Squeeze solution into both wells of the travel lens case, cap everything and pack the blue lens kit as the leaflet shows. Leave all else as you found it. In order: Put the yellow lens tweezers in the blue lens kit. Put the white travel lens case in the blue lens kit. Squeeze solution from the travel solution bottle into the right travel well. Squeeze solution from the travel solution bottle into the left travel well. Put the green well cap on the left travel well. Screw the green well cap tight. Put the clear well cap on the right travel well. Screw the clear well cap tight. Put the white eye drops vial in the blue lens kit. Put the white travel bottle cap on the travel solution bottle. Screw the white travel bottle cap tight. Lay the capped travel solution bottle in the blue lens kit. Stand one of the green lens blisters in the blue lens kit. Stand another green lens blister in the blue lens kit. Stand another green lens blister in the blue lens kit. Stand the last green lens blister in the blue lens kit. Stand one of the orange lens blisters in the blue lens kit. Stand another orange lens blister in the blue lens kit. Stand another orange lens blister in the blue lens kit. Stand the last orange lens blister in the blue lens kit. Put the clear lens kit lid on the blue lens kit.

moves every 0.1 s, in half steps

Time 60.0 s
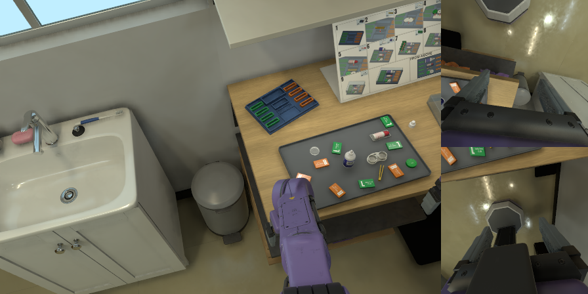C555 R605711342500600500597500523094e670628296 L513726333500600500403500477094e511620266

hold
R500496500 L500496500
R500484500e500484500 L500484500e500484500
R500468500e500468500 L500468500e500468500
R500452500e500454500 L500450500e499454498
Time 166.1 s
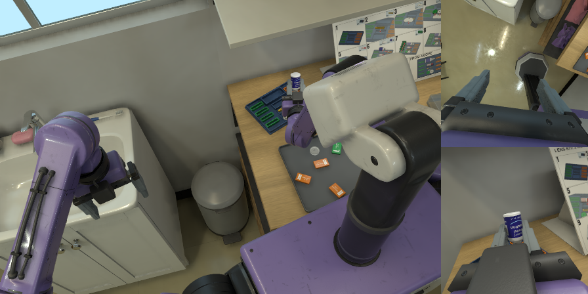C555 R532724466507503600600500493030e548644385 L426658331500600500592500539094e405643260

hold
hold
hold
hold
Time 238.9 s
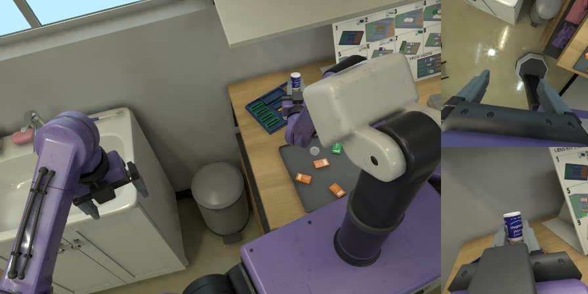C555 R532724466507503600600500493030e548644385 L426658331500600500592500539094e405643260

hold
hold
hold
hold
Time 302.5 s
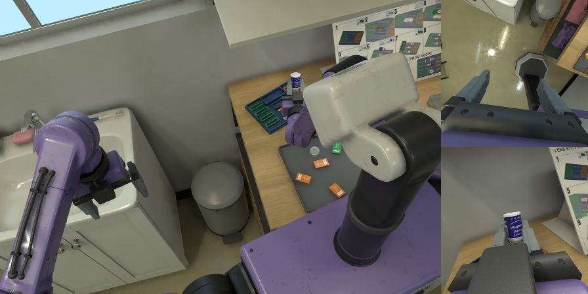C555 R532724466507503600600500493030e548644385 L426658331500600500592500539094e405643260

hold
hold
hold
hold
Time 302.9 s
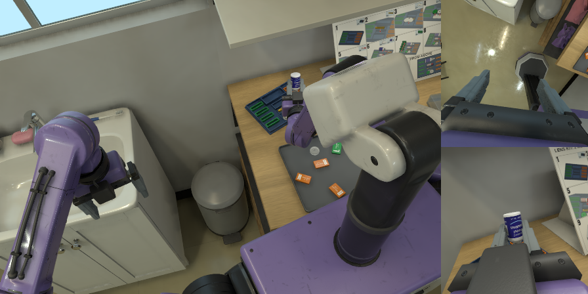C555 R532724466507503600600500493030e548644385 L426658331500600500592500539094e405643260

hold
hold
hold
hold
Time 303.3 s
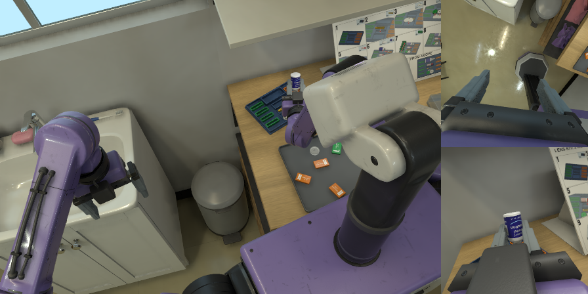C555 R532724466507503600600500493030e548644385 L426658331500600500592500539094e405643260

hold
hold
hold
hold
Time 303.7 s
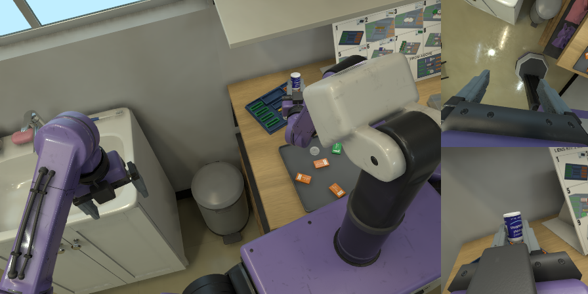C555 R532724466507503600600500493030e548644385 L426658331500600500592500539094e405643260

hold
hold
hold
hold
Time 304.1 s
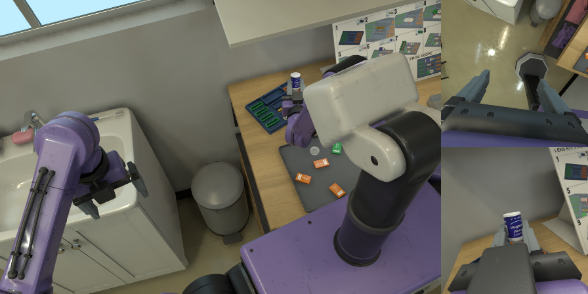C555 R532724466507503600600500493030e548644385 L426658331500600500592500539094e405643260

hold
hold
hold
hold
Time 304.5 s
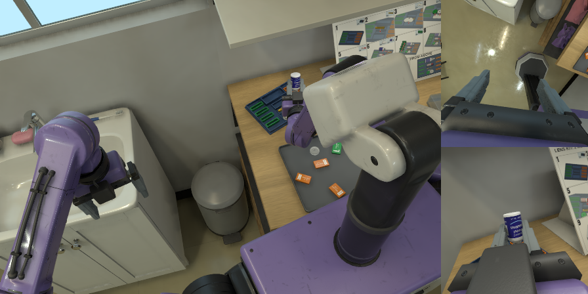C555 R532724466507503600600500493030e548644385 L426658331500600500592500539094e405643260

hold
hold
hold
hold
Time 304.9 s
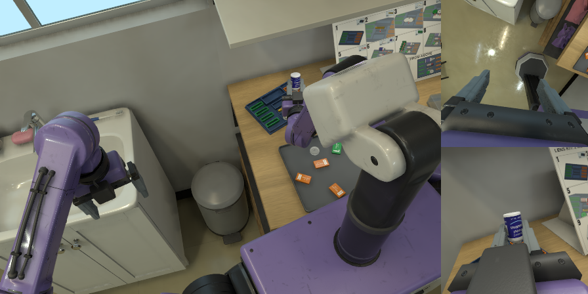C555 R532724466507503600600500493030e548644385 L426658331500600500592500539094e405643260

hold
hold
hold
hold
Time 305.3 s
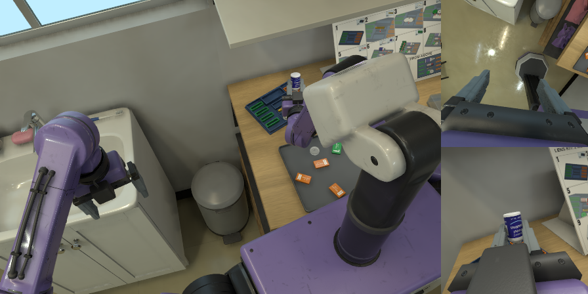C555 R532724466507503600600500493030e548644385 L426658331500600500592500539094e405643260

hold
hold
hold
hold
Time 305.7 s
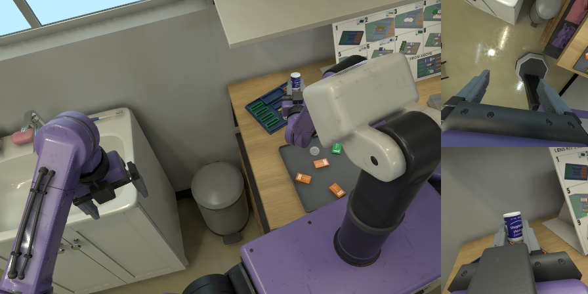C555 R532724466507503600600500493030e548644385 L426658331500600500592500539094e405643260

hold
hold
hold
hold
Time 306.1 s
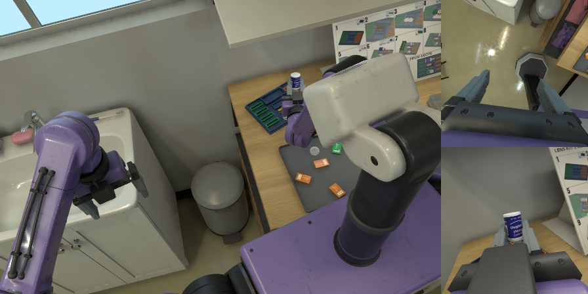C555 R532724466507503600600500493030e548644385 L426658331500600500592500539094e405643260

hold
hold
hold
hold
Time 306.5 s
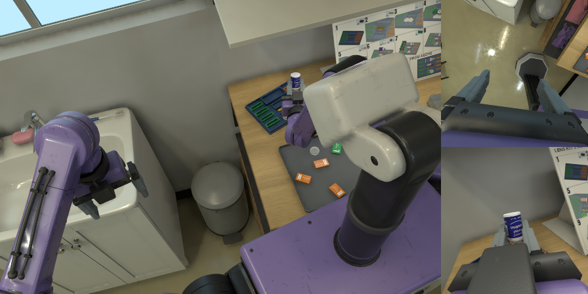C555 R532724466507503600600500493030e548644385 L426658331500600500592500539094e405643260

hold
hold
hold
hold
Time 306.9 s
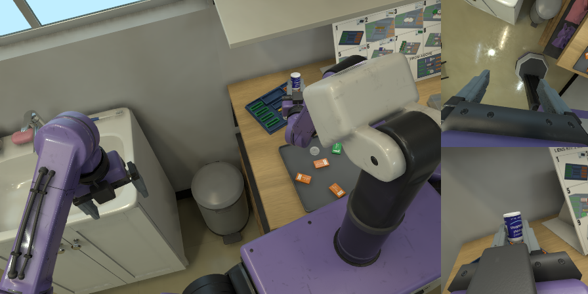C555 R532724466507503600600500493030e548644385 L426658331500600500592500539094e405643260

hold
hold
hold
hold
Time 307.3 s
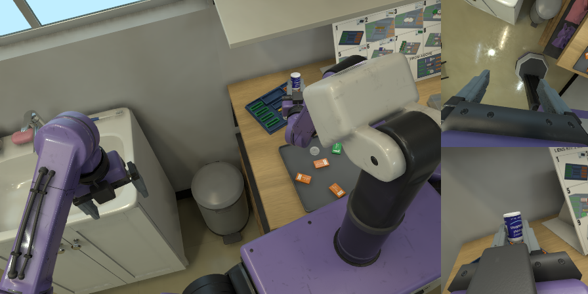C555 R532724466507503600600500493030e548644385 L426658331500600500592500539094e405643260

hold
hold
hold
hold
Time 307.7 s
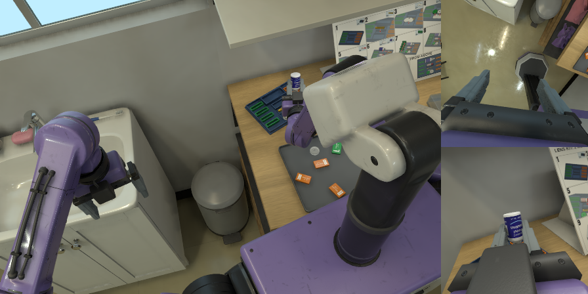C555 R532724466507503600600500493030e548644385 L426658331500600500592500539094e405643260

hold
hold
hold
hold
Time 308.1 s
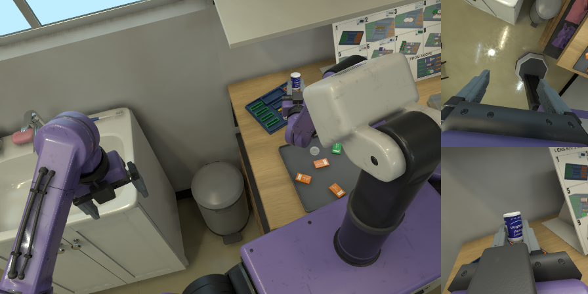C555 R532724466507503600600500493030e548644385 L426658331500600500592500539094e405643260

hold
hold
hold
hold
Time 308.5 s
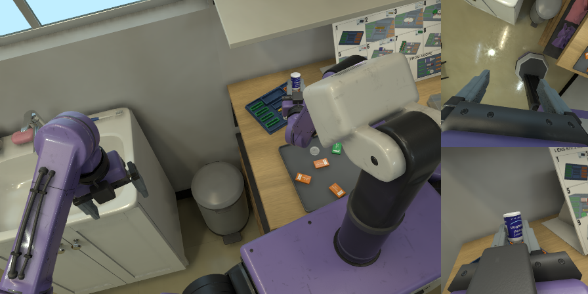C555 R532724466507503600600500493030e548644385 L426658331500600500592500539094e405643260

hold
hold
hold
hold
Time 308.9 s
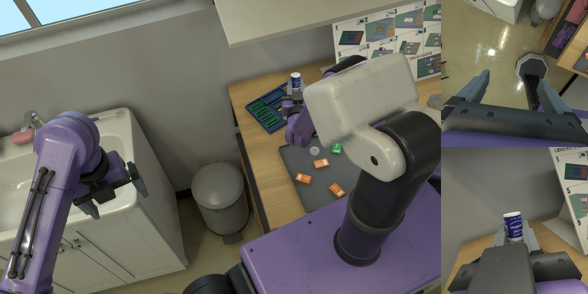C555 R532724466507503600600500493030e548644385 L426658331500600500592500539094e405643260

hold
hold
hold
hold
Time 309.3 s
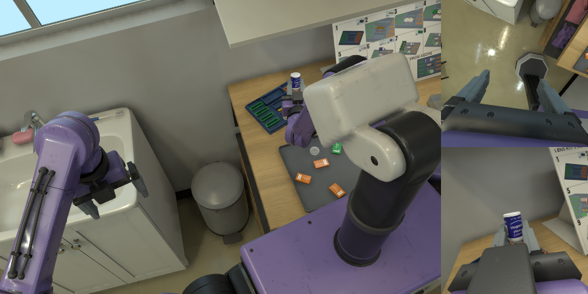C555 R532724466507503600600500493030e548644385 L426658331500600500592500539094e405643260

hold
hold
hold
hold
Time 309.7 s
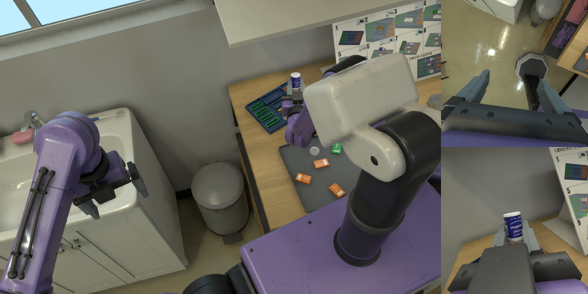C555 R532724466507503600600500493030e548644385 L426658331500600500592500539094e405643260

hold
hold
hold
hold
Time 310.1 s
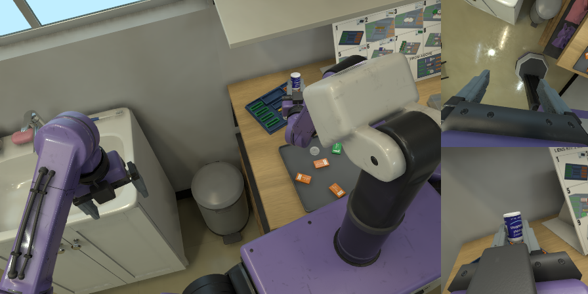C555 R532724466507503600600500493030e548644385 L426658331500600500592500539094e405643260

hold
hold
hold
hold
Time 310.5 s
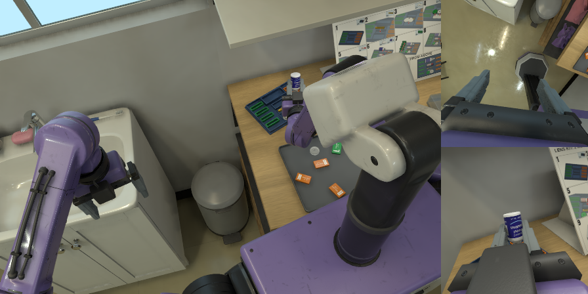C555 R532724466507503600600500493030e548644385 L426658331500600500592500539094e405643260

hold
hold
hold
hold
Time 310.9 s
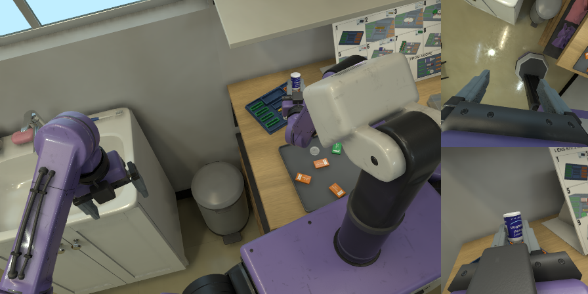C555 R532724466507503600600500493030e548644385 L426658331500600500592500539094e405643260

hold
hold
hold
hold
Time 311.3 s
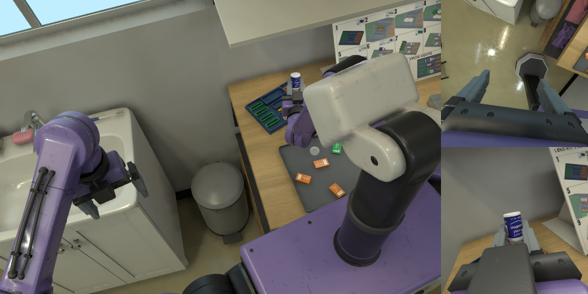C555 R532724466507503600600500493030e548644385 L426658331500600500592500539094e405643260

hold
hold
hold
hold
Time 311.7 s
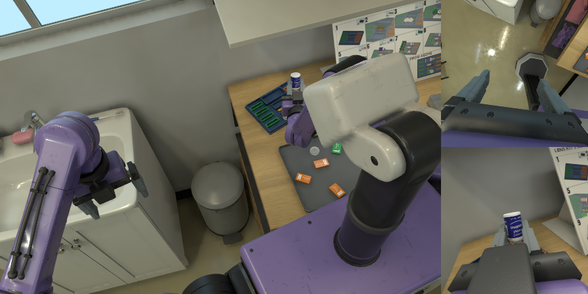C555 R532724466507503600600500493030e548644385 L426658331500600500592500539094e405643260

hold
hold
hold
hold
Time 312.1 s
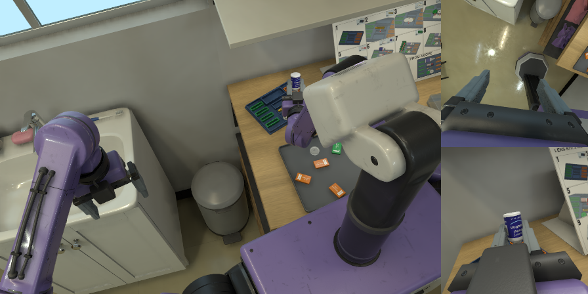C555 R532724466507503600600500493030e548644385 L426658331500600500592500539094e405643260

hold
hold
hold
hold
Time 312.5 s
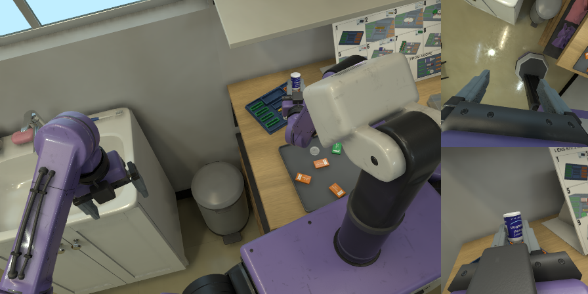C555 R532724466507503600600500493030e548644385 L426658331500600500592500539094e405643260

hold
hold
hold
hold
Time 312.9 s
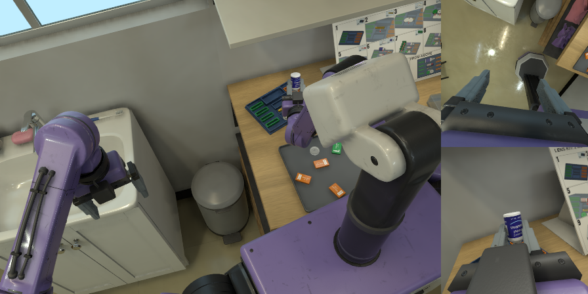C555 R532724466507503600600500493030e548644385 L426658331500600500592500539094e405643260

hold
hold
hold
hold
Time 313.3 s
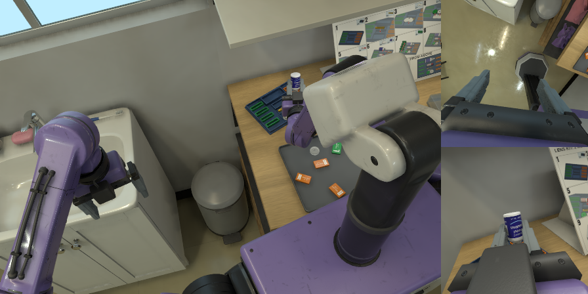C555 R532724466507503600600500493030e548644385 L426658331500600500592500539094e405643260

hold
hold
hold
hold
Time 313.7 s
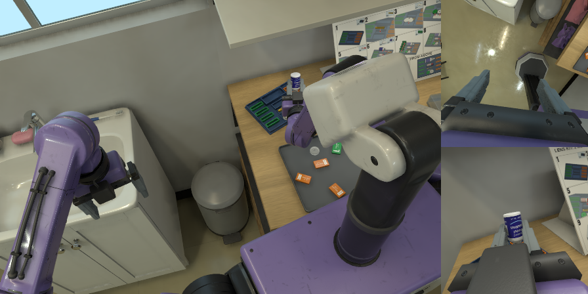C555 R532724466507503600600500493030e548644385 L426658331500600500592500539094e405643260

hold
hold
hold
hold
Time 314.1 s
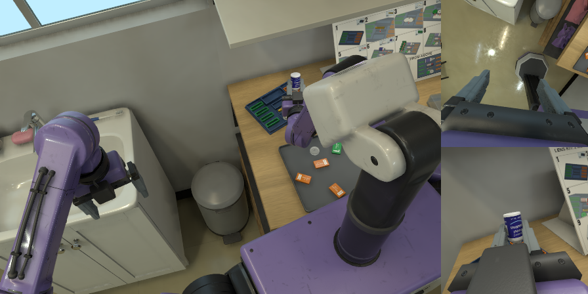C555 R532724466507503600600500493030e548644385 L426658331500600500592500539094e405643260

hold
hold
hold
hold
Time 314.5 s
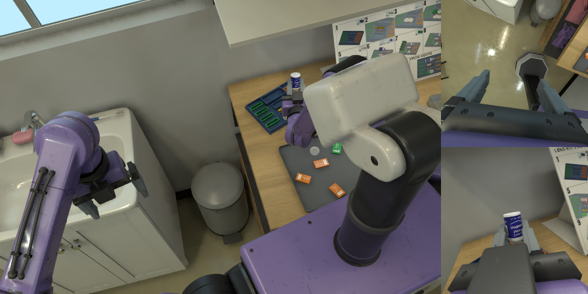C555 R532724466507503600600500493030e548644385 L426658331500600500592500539094e405643260

hold
hold
hold
hold
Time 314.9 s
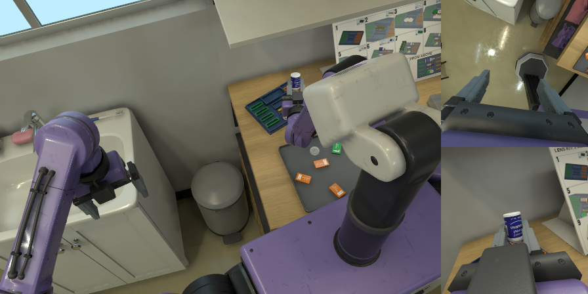C555 R532724466507503600600500493030e548644385 L426658331500600500592500539094e405643260

hold
hold
hold
hold
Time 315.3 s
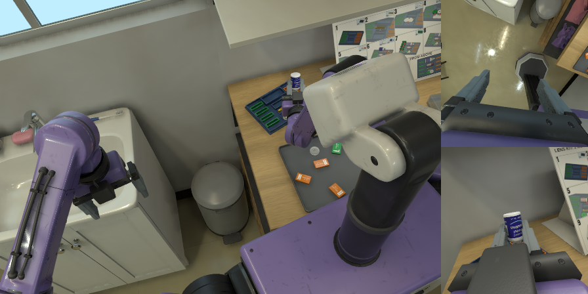C555 R532724466507503600600500493030e548644385 L426658331500600500592500539094e405643260

hold
hold
hold
hold
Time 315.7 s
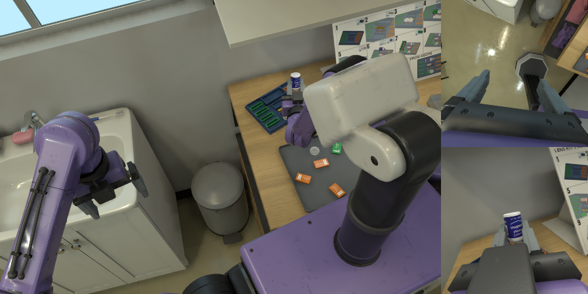C555 R532724466507503600600500493030e548644385 L426658331500600500592500539094e405643260

hold
hold
hold
hold
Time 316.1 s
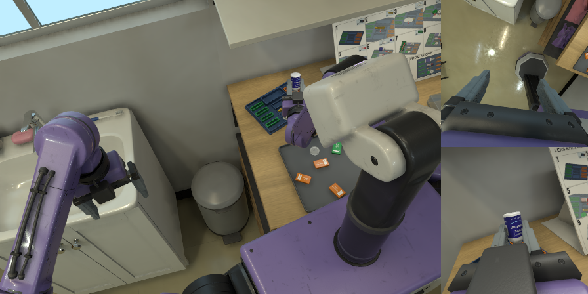C555 R532724466507503600600500493030e548644385 L426658331500600500592500539094e405643260

hold
hold
hold
hold
